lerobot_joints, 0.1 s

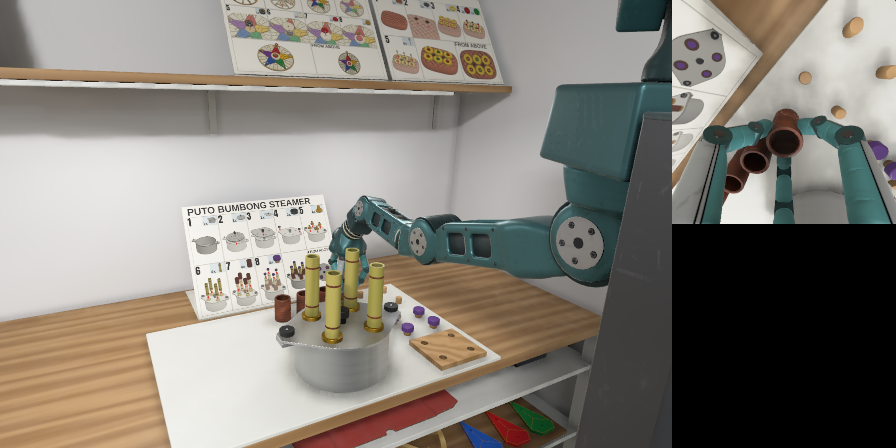R joints -22 67 29 13 -52 159, 702 273 75, 8 4 -100, -78 -62 -9, 33, tips 0 -24 152, 22 13 152, -22 13 152. Torso joints 597. Base. Camera -419 351 573, 96 -4 -28, -4 -100 2
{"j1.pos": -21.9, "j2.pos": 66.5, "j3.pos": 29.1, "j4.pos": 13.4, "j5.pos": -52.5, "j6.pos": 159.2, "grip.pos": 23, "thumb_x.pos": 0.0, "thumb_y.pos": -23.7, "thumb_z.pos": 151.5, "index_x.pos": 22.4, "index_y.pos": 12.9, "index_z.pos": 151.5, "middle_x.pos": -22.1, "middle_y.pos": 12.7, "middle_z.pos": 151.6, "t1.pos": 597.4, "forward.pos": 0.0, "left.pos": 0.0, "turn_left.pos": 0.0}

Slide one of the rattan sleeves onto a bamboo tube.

{"j1.pos": -21.8, "j2.pos": 66.5, "j3.pos": 28.5, "j4.pos": 13.6, "j5.pos": -51.9, "j6.pos": 158.9, "grip.pos": 13, "thumb_x.pos": 0.0, "thumb_y.pos": -13.7, "thumb_z.pos": 147.6, "index_x.pos": 8.8, "index_y.pos": 4.9, "index_z.pos": 145.5, "middle_x.pos": -8.5, "middle_y.pos": 4.7, "middle_z.pos": 145.6, "t1.pos": 625.5, "forward.pos": 0.0, "left.pos": 0.0, "turn_left.pos": 0.0}
